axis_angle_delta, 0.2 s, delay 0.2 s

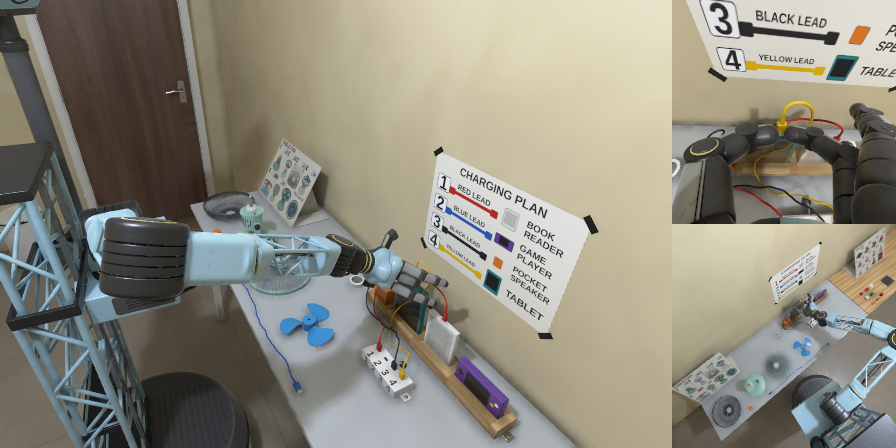R 784 -297 249, 88 0 -47, 3 -100 5, 6, tips 0 -19 158, 30 94 176, 0 10 162, -30 94 177. Base. Camera 206 -1011 940, 36 78 -52, 91 -41 2

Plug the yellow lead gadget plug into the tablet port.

position: 2.9 1.4 -1.0; rotation: -0.41 -0.44 -0.80 0.2; gripper: 0.0; thumb: 0.0 0.5 -0.3; index: 0.0 -0.1 0.1; middle: 0.0 -0.7 -0.4; ring: 0.0 0.0 0.0
base: 0.0 0.0 0.0
